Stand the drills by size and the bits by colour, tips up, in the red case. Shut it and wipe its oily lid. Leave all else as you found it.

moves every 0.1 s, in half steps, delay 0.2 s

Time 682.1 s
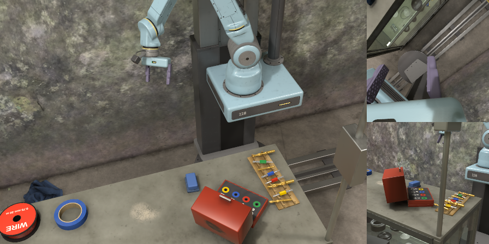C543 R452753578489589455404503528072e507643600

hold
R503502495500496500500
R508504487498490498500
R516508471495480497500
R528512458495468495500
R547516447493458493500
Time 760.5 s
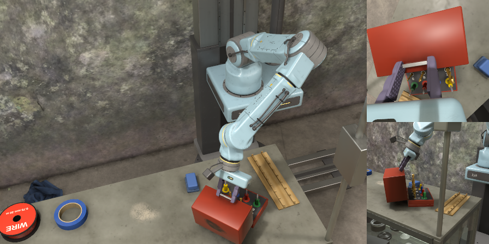C543 R515775459474587459416500554039e582685523

R541508561493498505500e551492535
R544518564493498505500e565512531
R541528561491498505500
R538540557491498505500
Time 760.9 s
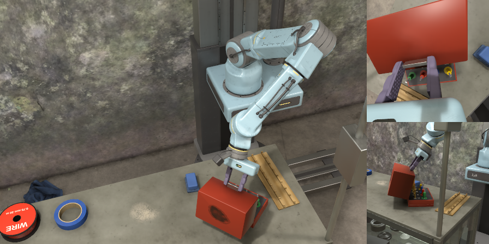C543 R522775471470583453416500554039e594684531

R536546551491498505500
R531552544491498505500
R527556536491498505500
R522554527492498503500
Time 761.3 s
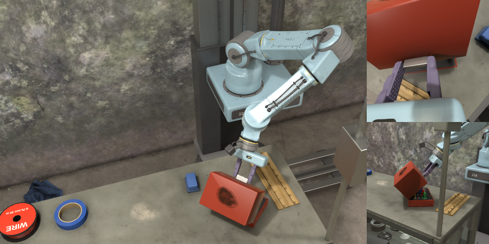C543 R530783483466578447416500554039e611699535

R517552522494498503500
R512544514494498503500
R510540511496498503500
R507532507498496502500
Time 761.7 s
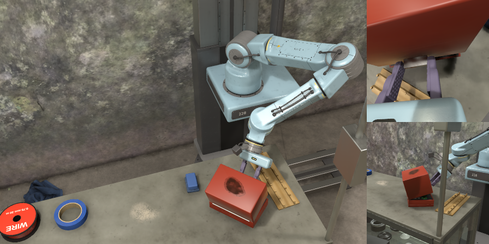C543 R534795489463573443416500554039e620716537

R507526505498496500500
R506516501
R504510501
R504508501500498500500
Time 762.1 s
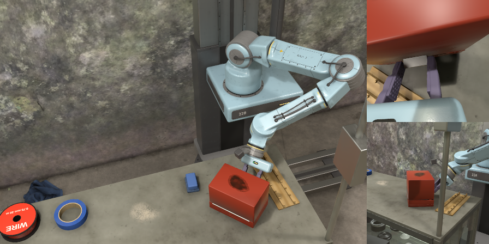C543 R534801490461570440416500554039e622724538

hold
hold
R500500500500500500500
hold
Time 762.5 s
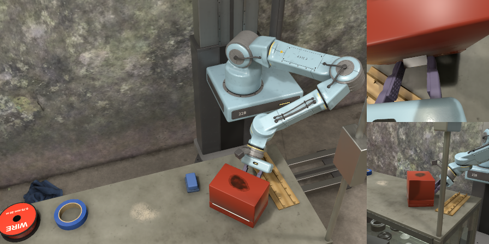C543 R534801490461570440416500554039e623725538

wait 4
R500500500
hold
R500500500500500500512
hold
hold
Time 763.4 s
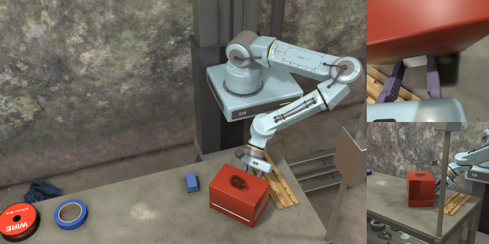C543 R534801490461570440416500554039e623725538

hold
hold
R502494502502498498500
R503484506
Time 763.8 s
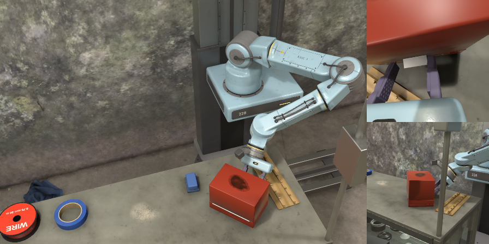C543 R534801490461569440416500554051e623725538

R503464510
R502440514
R492426517502498500500
R482422519504494499500
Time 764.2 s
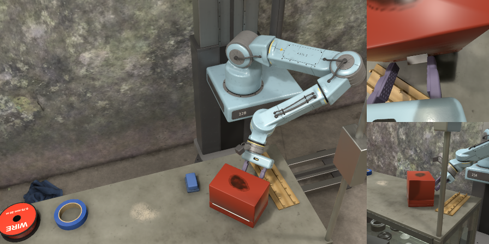C543 R535793492462570440415500553051e622716540

R462432516506486499500
R441446512508476499505
R422462507512470498500
R412478505514464498500
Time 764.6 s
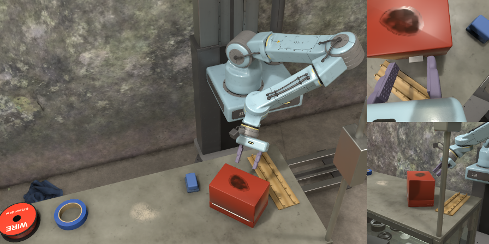C543 R527778495470573439410499543051e612699536

R405490501514462498500
R405500501514462496500e362494425
R405510501514462496500e361510431
R407524501514462498500
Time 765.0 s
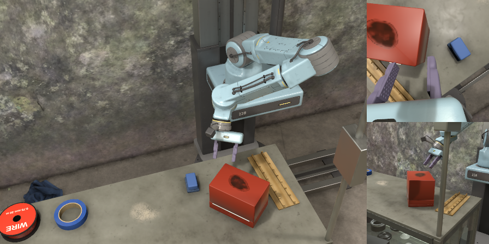C543 R507775496488580441401497516052e583694519

R415548500514464498500
R423574499512468496500
R441586498510476497500
R464584501506484499500e441576472
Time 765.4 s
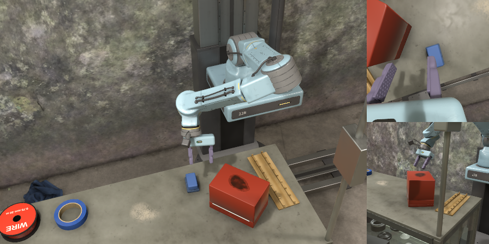C543 R488786496505585448401499489056e555702507

R484568500
R494544499500498500500
R498522500
hold
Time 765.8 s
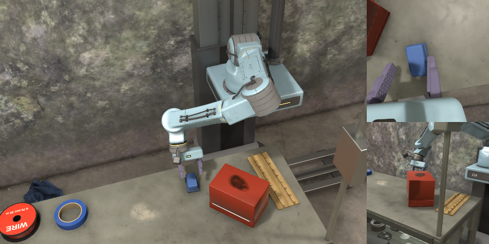C543 R483800496510586451402500481056e546715503

hold
hold
hold
R500500500
R500504500
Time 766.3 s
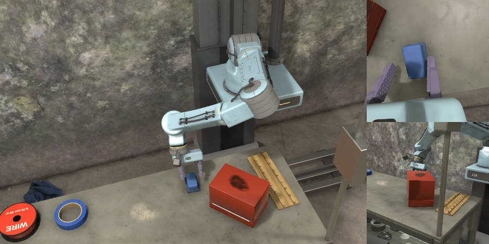C543 R483801496510586451402500481056e546716503

R500508500
R500510500
R500510500500502500497
R502510500
R504510499
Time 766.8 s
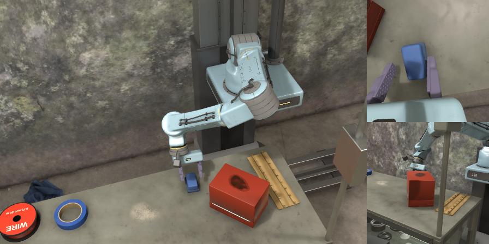C543 R483803496509586451402500481056e545717502

R504512501500500500496
R504512501
R504510501
R506508501500500500496
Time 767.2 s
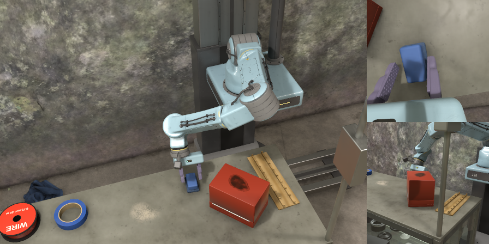C543 R484805496509586451402500482049e546719502

R506510501
R506510501500500500480
R506506501
hold
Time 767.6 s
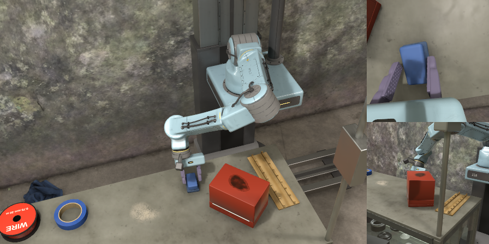C543 R485808496509586451402500482043e546720502

R502500500
hold
hold
R502486500
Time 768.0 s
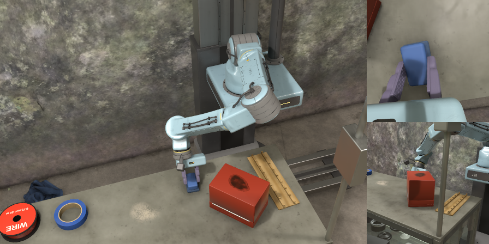C543 R486808496509586451402500482034e547720502

R502468500
R500444500
R500424500e520448513
R510412497502506500500
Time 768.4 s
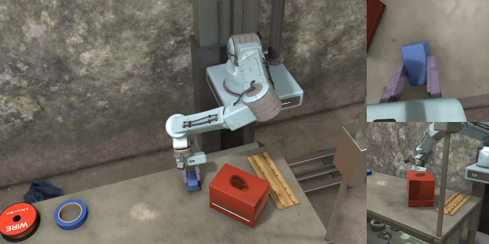C543 R486803496509586451402500482034e548714503

R521408489502516500500
R538412480500530502500
R557418472498544502500
R576436463498554500500e641466555
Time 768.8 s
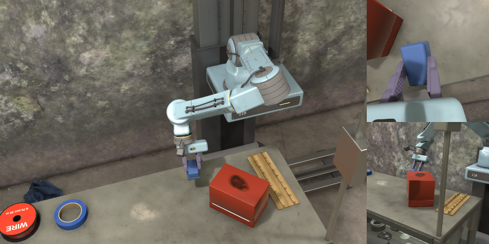C543 R489784495505587451400500491034e561700509

R581456460500560500500
R577480463500556500500
R566500468498548500500
R547518477500536500500
